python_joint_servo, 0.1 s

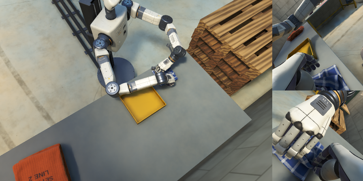R joints 79 49 -72 90 95 -65 -21, 601 -187 849, 0 -1 -100, 51 86 -1, 0, tips 15 40 124, 23 51 126, 4 44 124, -12 47 122, -28 49 109. L joints 83 5 -78 62 121 -80 -70, 518 -114 855, -8 -13 -99, 56 82 -15, 57, tips 15 -11 124, 21 -83 126, 4 -82 125, -13 -83 121, -28 -85 109. Torso joints 531. Base. Camera 613 -823 2006, -15 37 -91, 91 42 2
right.servo_j([1.382, 0.853, -1.256, 1.573, 1.666, -1.143, -0.374])
right.gripper.move(0.000)
right.move_thumb(0.015, 0.040, 0.124)
right.move_index(0.023, 0.051, 0.126)
right.move_middle(0.004, 0.044, 0.124)
right.move_ring(-0.012, 0.047, 0.122)
right.move_little(-0.028, 0.049, 0.109)
left.servo_j([1.456, 0.096, -1.358, 1.088, 2.119, -1.399, -1.221])
left.gripper.move(0.057)
left.move_thumb(0.015, -0.011, 0.124)
left.move_index(0.021, -0.083, 0.126)
left.move_middle(0.004, -0.082, 0.125)
left.move_ring(-0.013, -0.083, 0.121)
left.move_little(-0.028, -0.085, 0.109)
torso.move(0.531)
base.move(0.000, 0.000, 0.000)

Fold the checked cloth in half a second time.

right.move_thumb(0.017, 0.057, 0.117)
right.move_index(0.020, 0.040, 0.121)
right.move_middle(0.004, 0.043, 0.123)
right.move_ring(-0.012, 0.048, 0.122)
left.servo_j([1.408, 0.060, -1.328, 0.990, 2.152, -1.426, -1.314])
